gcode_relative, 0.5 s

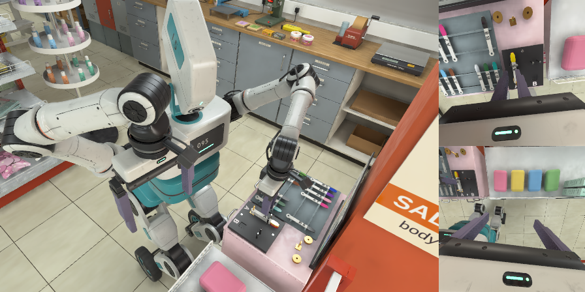R 336 -285 307, 0 0 -100, 0 -100 0, 128. L 411 49 60, 0 0 -100, 15 -99 0, 20. Base. Camera 645 -452 785, -51 54 -67, 69 72 6

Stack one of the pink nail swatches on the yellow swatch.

T2 G91 G1 X31.8 Y105.8 Z3.0
